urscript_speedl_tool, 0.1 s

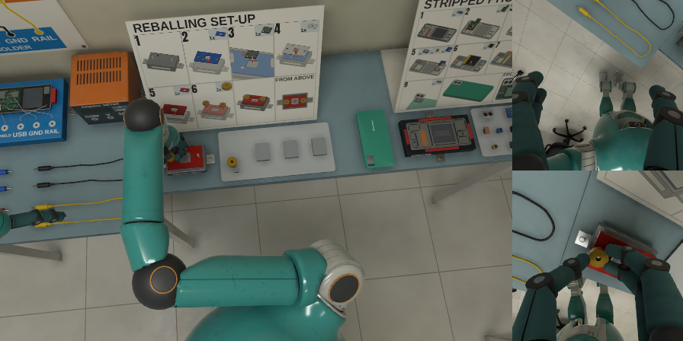R -212 932 309, -1 100 0, 84 1 55, 17, tips 0 -18 146, 12 17 147, -12 15 147. L -414 713 81, 0 100 0, 81 0 58, 126, tips 0 75 145, 12 -74 147, -12 -74 147. Base. Camera 987, 0 96 28, 100 0 0

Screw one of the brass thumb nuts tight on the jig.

speedl(in_tool([0.007, 0.004, 0.001, -0.02, 0.02, 2.05]), a=5) # right
rq_move(254) # right
set_thumb([0.000, 0.044, -0.027]) # right
set_index([0.000, -0.032, -0.021]) # right
set_middle([0.000, -0.035, -0.022]) # right
speedl(in_tool([0.000, 0.000, 0.000, 0.00, 0.00, 0.00]), a=5) # left
rq_move(0) # left
set_thumb([0.000, 0.000, 0.000]) # left
set_index([0.000, 0.000, 0.000]) # left
set_middle([0.000, 0.000, 0.000]) # left
set_base([0.000, 0.000, 0.00])
